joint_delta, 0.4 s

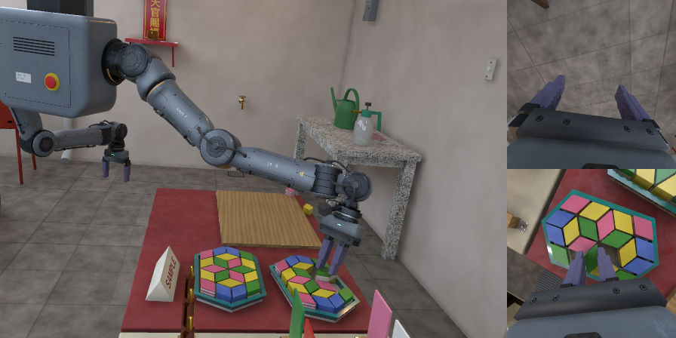R joints -19 51 88 39 6 -100 -71, -102 -856 824, -34 16 -93, 43 90 0, 25. L joints 13 -3 -13 80 1 -94 12, 497 138 684, 0 0 -100, 0 100 0, 94. Torso joints 381. Base. Camera -1051 -904 1340, 92 25 -30, 29 -95 11

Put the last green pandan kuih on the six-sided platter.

R508504495473498524505498
